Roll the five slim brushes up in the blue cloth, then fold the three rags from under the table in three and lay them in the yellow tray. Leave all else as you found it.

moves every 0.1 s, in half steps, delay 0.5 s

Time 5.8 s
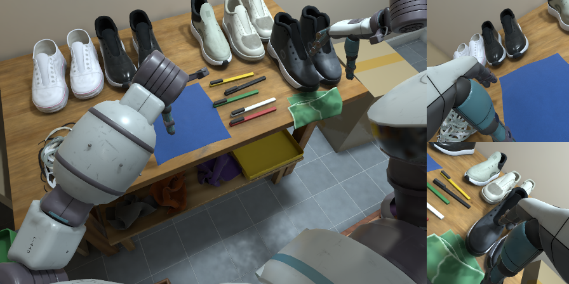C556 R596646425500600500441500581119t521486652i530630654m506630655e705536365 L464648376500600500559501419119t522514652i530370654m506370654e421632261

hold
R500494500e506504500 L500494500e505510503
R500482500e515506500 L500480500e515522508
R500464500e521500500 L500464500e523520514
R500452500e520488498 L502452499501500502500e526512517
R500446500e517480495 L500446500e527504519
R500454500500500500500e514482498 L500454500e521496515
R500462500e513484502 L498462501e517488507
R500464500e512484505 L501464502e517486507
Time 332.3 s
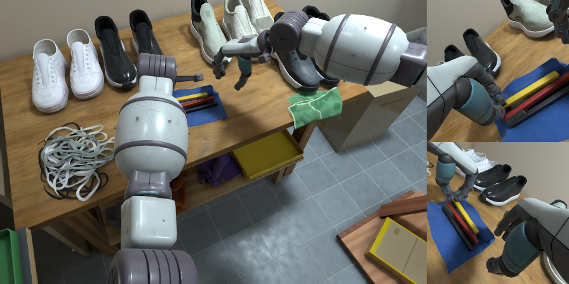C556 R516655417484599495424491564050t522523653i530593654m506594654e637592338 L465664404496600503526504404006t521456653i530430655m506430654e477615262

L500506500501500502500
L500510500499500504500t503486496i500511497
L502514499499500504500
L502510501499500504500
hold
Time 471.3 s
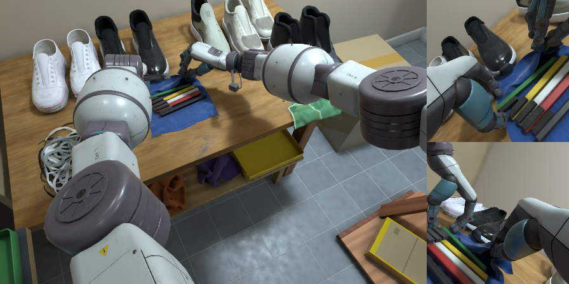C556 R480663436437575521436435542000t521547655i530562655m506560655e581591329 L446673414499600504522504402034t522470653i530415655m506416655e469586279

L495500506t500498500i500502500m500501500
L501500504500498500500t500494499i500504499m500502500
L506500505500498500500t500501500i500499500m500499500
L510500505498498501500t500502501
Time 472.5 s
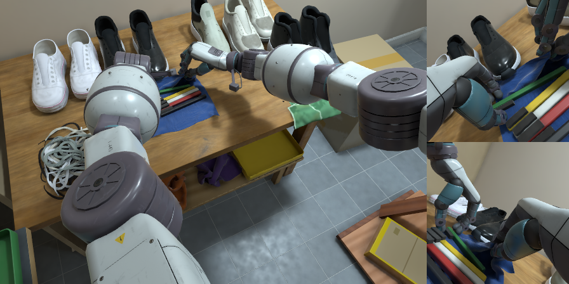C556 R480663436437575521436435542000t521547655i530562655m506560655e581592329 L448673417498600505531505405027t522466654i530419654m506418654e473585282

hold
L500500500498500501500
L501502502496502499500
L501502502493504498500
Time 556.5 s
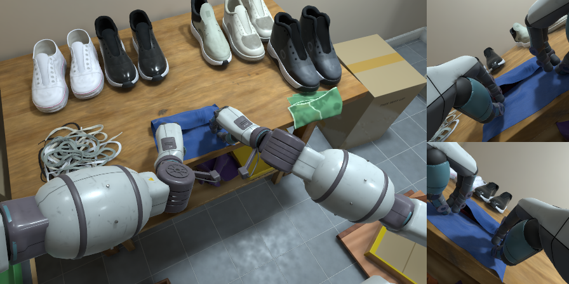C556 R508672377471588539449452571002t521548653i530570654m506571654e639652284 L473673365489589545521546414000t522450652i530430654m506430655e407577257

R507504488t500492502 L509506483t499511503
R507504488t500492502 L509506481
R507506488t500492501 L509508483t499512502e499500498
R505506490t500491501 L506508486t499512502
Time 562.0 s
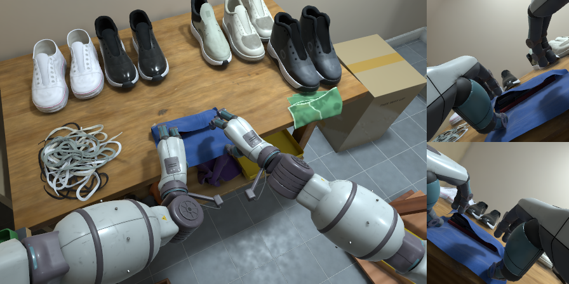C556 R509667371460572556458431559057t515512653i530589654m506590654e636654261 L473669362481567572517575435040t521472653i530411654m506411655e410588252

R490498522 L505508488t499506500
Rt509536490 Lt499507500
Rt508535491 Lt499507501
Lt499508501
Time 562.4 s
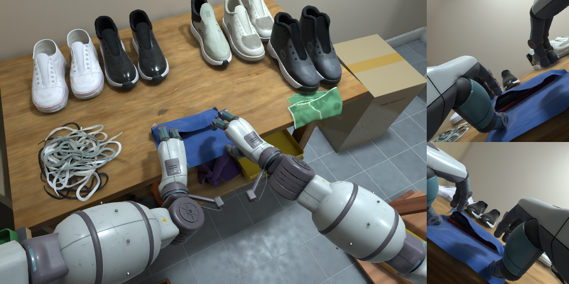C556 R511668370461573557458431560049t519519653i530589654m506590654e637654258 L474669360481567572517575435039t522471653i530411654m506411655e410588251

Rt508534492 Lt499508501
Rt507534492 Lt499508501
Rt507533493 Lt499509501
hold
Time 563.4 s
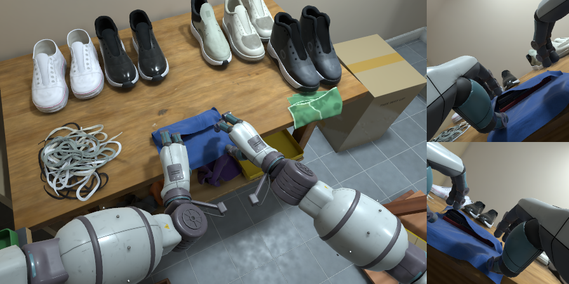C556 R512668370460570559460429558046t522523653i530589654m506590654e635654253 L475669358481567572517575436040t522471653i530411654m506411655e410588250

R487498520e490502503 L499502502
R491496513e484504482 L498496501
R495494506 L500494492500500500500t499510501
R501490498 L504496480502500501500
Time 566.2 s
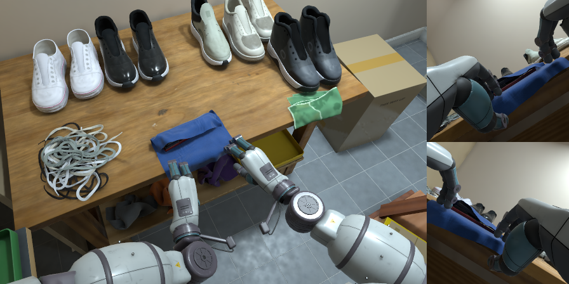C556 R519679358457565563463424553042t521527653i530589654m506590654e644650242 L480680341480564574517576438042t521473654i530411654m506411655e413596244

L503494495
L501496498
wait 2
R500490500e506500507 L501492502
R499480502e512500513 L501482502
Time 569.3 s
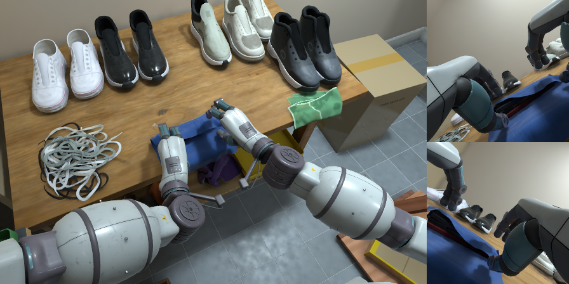C556 R506666381458567561461426555042t521527653i530589654m506590654e639653275 L474667361481567572517574435042t521473654i530411654m506411655e410587251

R500502500
R500504500 L500504500
R500504500 L500506500
R500504500 L500508500
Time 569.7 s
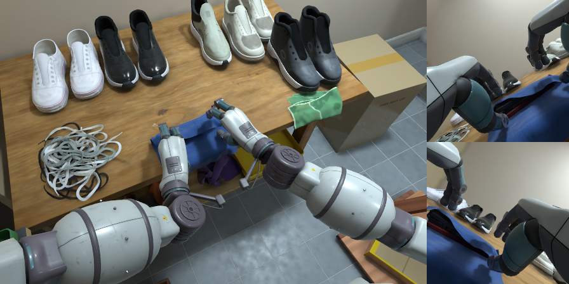C556 R506666381458567561461426555042t521527653i530589654m506590654e639653274 L474667362481567572517574435042t521473654i530411654m506411655e410587251

R500504500 L499508498
R499504498 L499506498
L500504500
R500502500
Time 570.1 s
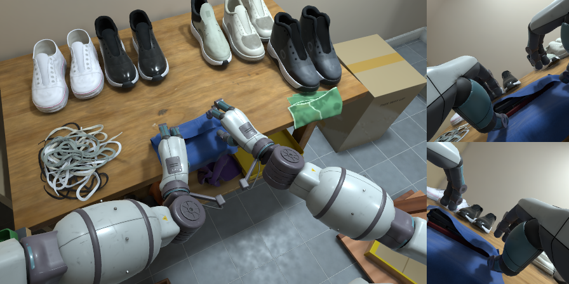C556 R506667381458567561461426555042t521527653i530589654m506590654e639653274 L474667362481567572517574436042t521473654i530411654m506411655e410587251

Lt500502500
hold
hold
L499502502
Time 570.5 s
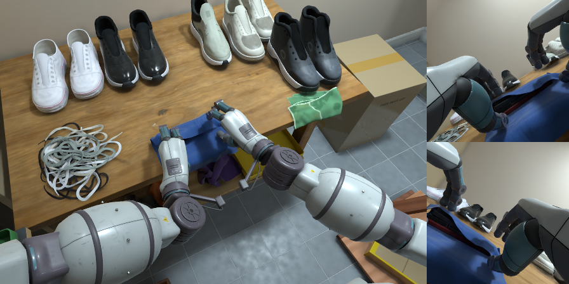C556 R506668380458567561461426555042t521527653i530589654m506590654e638653273 L474669361481567572517574436041t521472654i530411654m506411655e410588251

L498502507t501503500e498494509
R499500502 L495500510
R499500504 L493500512t500504500
R499500504 L494502514t500504500
R499500502 L496502514
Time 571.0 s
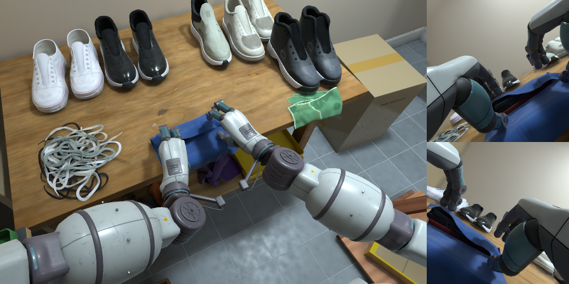C556 R506668381458567561461426555042t521527653i530589654m506590654e638653273 L474669362481567572517574435040t521472653i530411654m506411655e410588251

R499500502 L496502514
R499500504 L496502514
R499500504 L494502514t499504501
R499500504 L494502514
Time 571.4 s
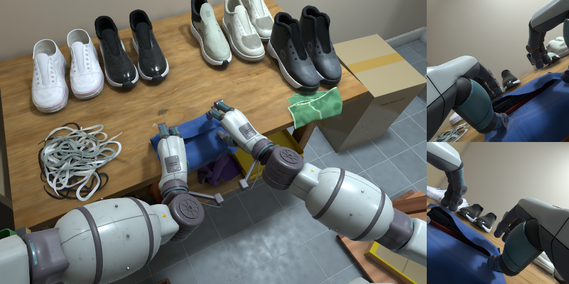C556 R506668381458567561461426555042t521527653i530589654m506590654e638653274 L473669364481567572517574435041t522472653i530411654m506411655e410588253

R499500502 L495502512
L498502507
L499502504
hold
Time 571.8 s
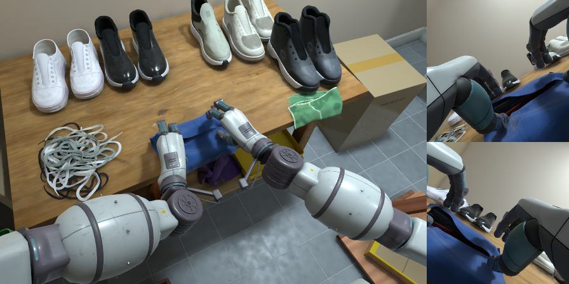C556 R506668382458567561462426555042t521527653i530589654m506590654e638653274 L472669366481567572517574435041t522473653i530411654m506411655e411588253

Lt499504500
hold
hold
R498500501 Lt499504501
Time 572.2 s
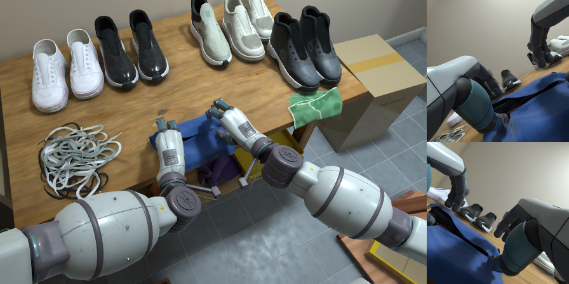C556 R506668382458567561461426555042t521527653i530589654m506590654e638653275 L471668368481567572517574435042t522473653i530411654m506411655e411588254

R496498499 L501502502
R493494498 L502502501
R491494498 L503500503
R490498501 L503500503
R488500502498498501500 L503500503
R488500502 L504498501t500502500e500494508
R490500501500496500500 L505498503e500494508
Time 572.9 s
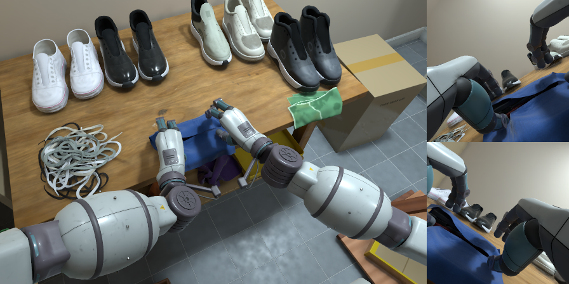C556 R505667382458567561461426555042t521527653i530589654m506590654e638653275 L471668368481567572517574435043t521474653i530411654m506411655e411588254

R490502501e500498513 Lt501501500
R490502503 L501500504t501498500
R492500502500498500500 Lt501497500
R494500500 L501500502
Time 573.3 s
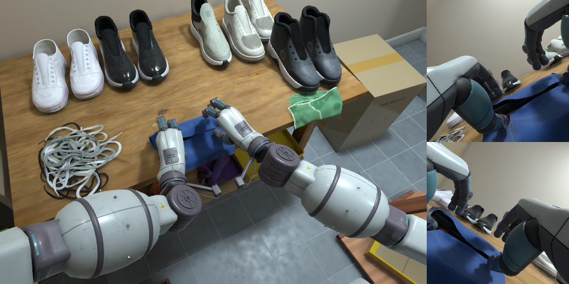C556 R503667382457567560461426555042t521527653i530589654m506590654e636653276 L472668368481567572517574435044t520475654i530411654m506411655e411588254

hold
hold
hold
L500500500
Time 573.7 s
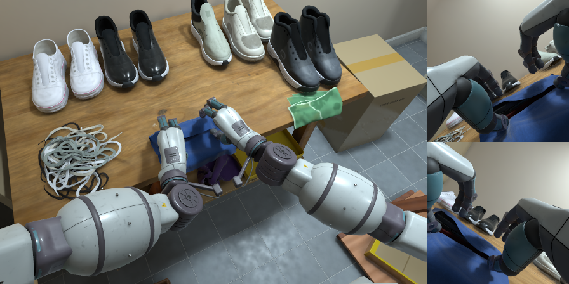C556 R501667382456567560460426554042t521527653i530589654m506590654e636653279 L472668369481567572517574435043t521475654i530411654m506411655e411587256

hold
hold
R499500502 L499500502
L499500504
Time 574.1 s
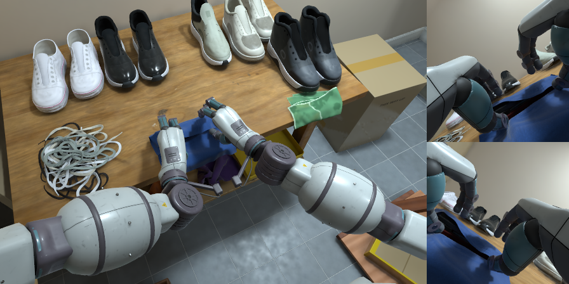C556 R500667382456567559460426554042t521527653i530589654m506590654e636653279 L472668369481567572517574436042t521473654i530411654m506411655e411587256

R497500505 L498500507
R497500505 L496500507
R496500507 L497500509
R496500507 L497500509
R496500507 L497500509
R497500505 L496500507
R499500502 L498500507
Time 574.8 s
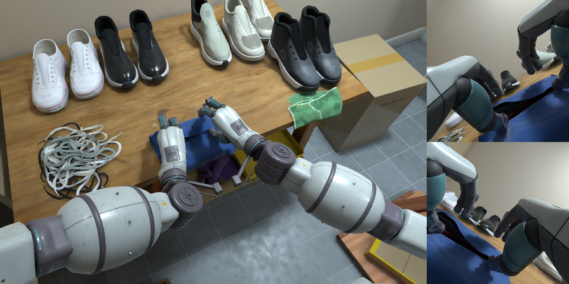C556 R500667383456567559460426554042t521527653i530589654m506590654e635653279 L472668370481567572517574436042t521473654i530411654m506411655e411587256

R499500502 L499500504t500500499
L499500502
hold
hold
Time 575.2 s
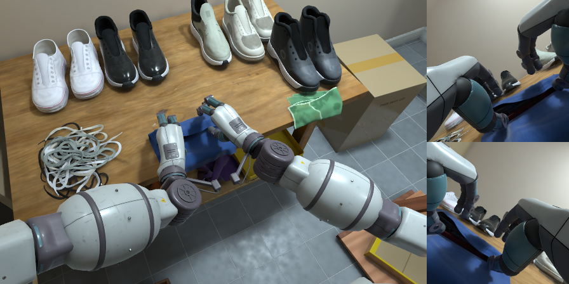C556 R499667384456567559460426554042t521527653i530589654m506590654e634653281 L471667372481567572517574435042t521473654i530411654m506411655e412587257

hold
hold
Lt500500501
hold
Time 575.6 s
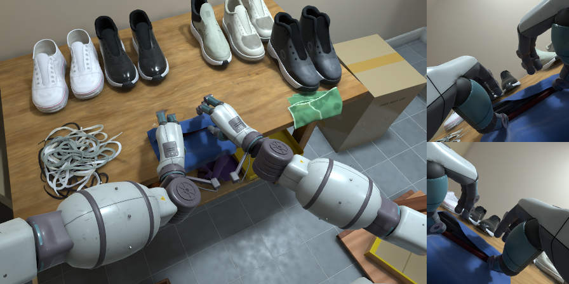C556 R499667385456567559460426554042t521527653i530589654m506590654e634653281 L471668373481567572517574435042t521473653i530411654m506411655e412587257

R500502500 L500502500
R500504500 L500504500
R500506500 L500506500
R500506500 L500506500
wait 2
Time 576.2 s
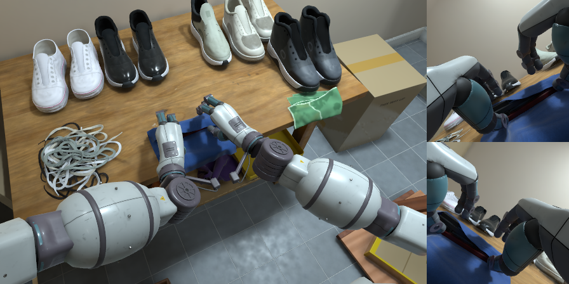C556 R499667385456567559460426554042t521527653i530589654m506590654e634653281 L471668373481567572517574436042t521474653i530411654m506411655e412587257

Lt500501500
hold
Lt500502499
hold
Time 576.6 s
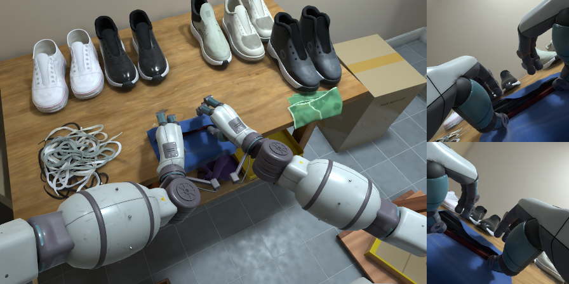C556 R499668385456567559460426554042t521527653i530589654m506590654e634653280 L471668373481567572517574436041t521473654i530411654m506411655e412588257

L501502502
R499500502 L499502502t500502500
L497500505t500503501
R497502505 L496500507
L496502507
R499500504 L498502507e500494508
R499500504 L498502507
R497500505 L497502509
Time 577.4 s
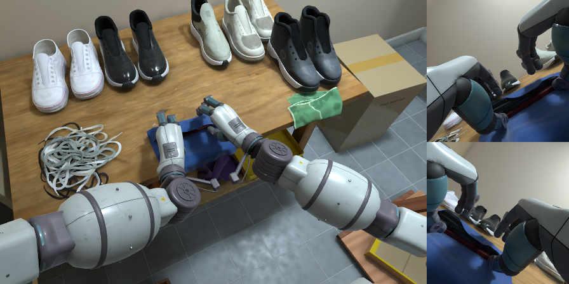C556 R499668385456567559460426554042t521527653i530589654m506590654e633653280 L471669373481567572517574435041t522472652i530411654m506411655e412588257

Lt500503501
R499500502 L497502505
hold
hold
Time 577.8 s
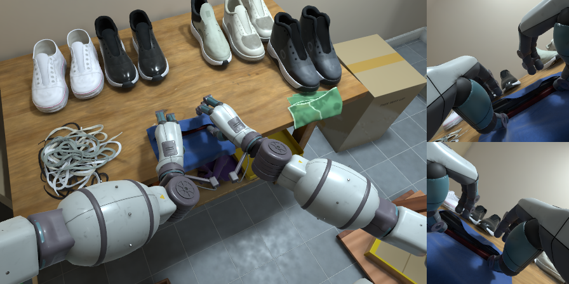C556 R499668386456567560460426554042t521527653i530589654m506590654e633653281 L470668375481567572517574436042t521473653i530411654m506411655e412587258

hold
hold
Lt499504500
R500500500 L501500502
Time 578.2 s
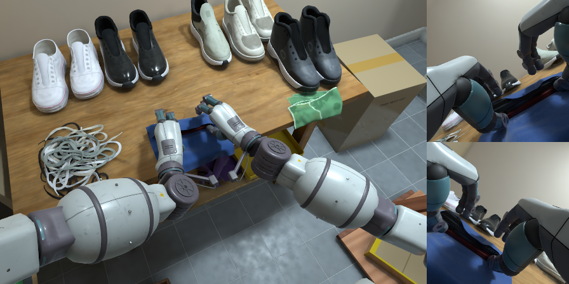C556 R498668387456567559460426554042t521527653i530589654m506590654e632653281 L470668375481567572517574435041t522473653i530411654m506411655e412587259

R500496500 L500498500
R500492500 L500494500t499504500
R500490500 L500492500
R499494498 L500492500t500501500
Lt500498500
Lt501497500
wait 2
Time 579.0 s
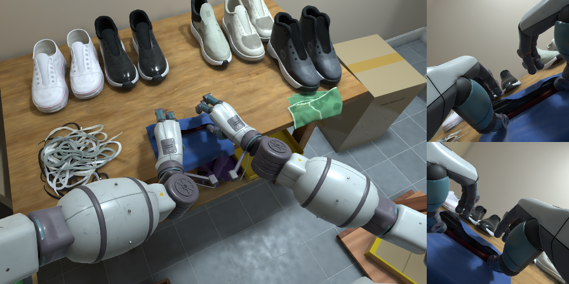C556 R498667387456567559460426554042t521527653i530589654m506590654e633653282 L470668375481567572517574435044t521476653i530411654m506411655e412587258

Lt500499500
R503498497 L503500495
R507496489e512500498 L505496488
R513492481e519498492 L508492479
R518490476e521498485 L510488470
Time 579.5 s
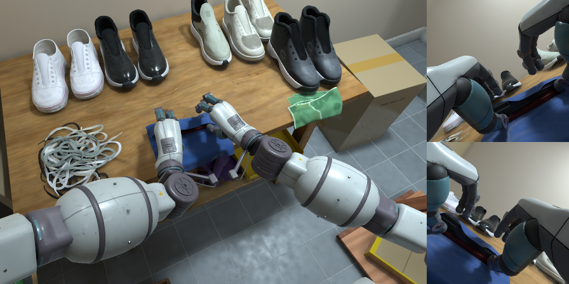C556 R498666386456567559460426554042t521527653i530589654m506590654e633653282 L470667375481567572517574435042t521474653i530411654m506411655e412586258

R522486475500502500500e521498479 L509484466
R522486475500504500500e520498475 L509486466
R522484475501504502500e517498474 L509484468
R522488475501504502500e518498470 L511488466
R523494472e519500465 L510496464
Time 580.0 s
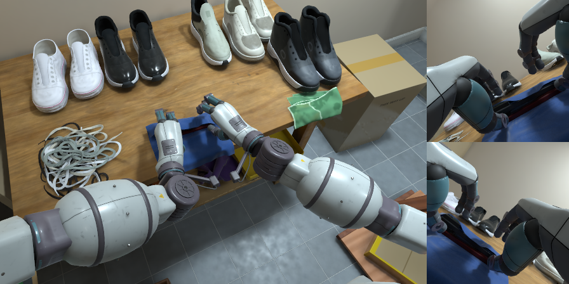C556 R500665384456567559460426554042t521527653i530589654m506590654e637653281 L471666372481567572517574435042t521473653i530411654m506411655e411586256

R522498470502502499500e518500463 L510498464502500501500
R524502470e520498461 L512502463
R525504472502500501500e518496457 L509504462502500501500
R523502472e517496457 L510502464
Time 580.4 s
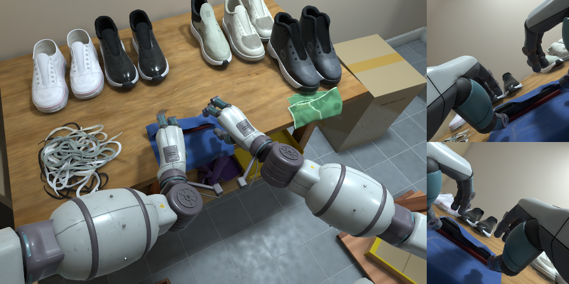C556 R505662378457567560462426555042t521527653i530589654m506590654e641652275 L473662365481567572517574436042t521473653i530411654m506411655e409585251

R522506470502500501500e517496457 L512504463502500499500
R522506470e514494456 L512506463502500499500
R522508470e513494452 L510508464502500501500
R519512471501500502500e507494452 L511510466
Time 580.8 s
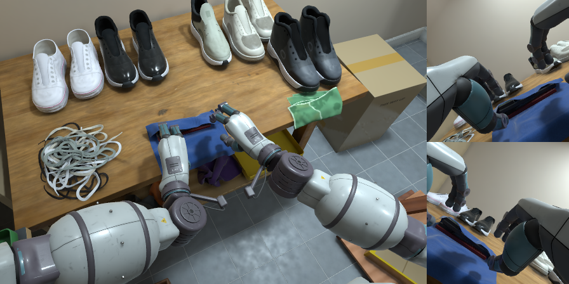C556 R509662372457566561462425555042t521527653i530589654m506590654e644652269 L475662358480566573517575436042t521473653i530411654m506411655e408586248

R515522473e503496453 L512520469
R512526476e497496455 L511524474
R512528476e494496454 L512528476
R509528481e491496457 L511530480
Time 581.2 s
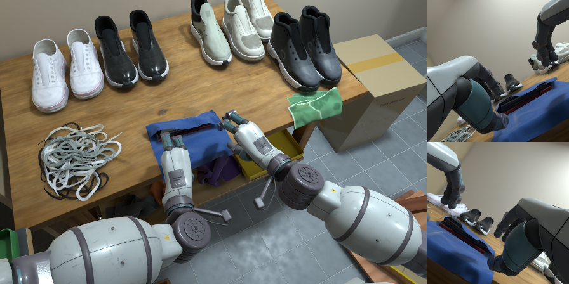C556 R514663366456565562463424553042t521527653i530589654m506590654e647651260 L477663350481565573517576437042t521473653i530411654m506411655e408587245

R508534485e489498464 L507534483
R503534495e484502474 L504534493
R499538502e483504484 L501538502
R496532507e484504496 L498534507
